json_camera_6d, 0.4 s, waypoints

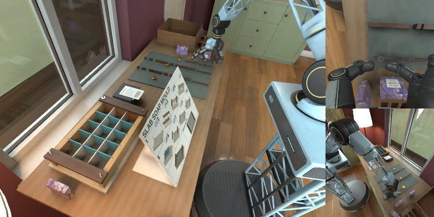R 335 -333 1296, -6 69 72, -94 -28 19, 26, tips 0 -26 158, 30 124 157, 0 24 160, -30 125 157. Base. Camera 726, 6 -69 -72
{"arm": {"position": [0.335, -0.333, 1.296], "rotation": [-0.327, 0.665, -0.671, -0.943, -0.275, 0.187], "gripper": 0.026, "thumb": [0.000, -0.026, 0.158], "index": [0.030, 0.124, 0.157], "middle": [0.000, 0.024, 0.160], "ring": [-0.030, 0.125, 0.157]}, "base": [0.000, 0.000, 0.000]}

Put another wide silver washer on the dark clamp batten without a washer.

{"arm": {"position": [0.331, -0.328, 1.302], "rotation": [-0.336, 0.669, -0.663, -0.940, -0.280, 0.195], "gripper": 0.026, "thumb": [0.000, -0.026, 0.157], "index": [0.030, 0.124, 0.157], "middle": [0.000, 0.024, 0.160], "ring": [-0.030, 0.125, 0.157]}, "base": [0.000, 0.000, 0.000]}
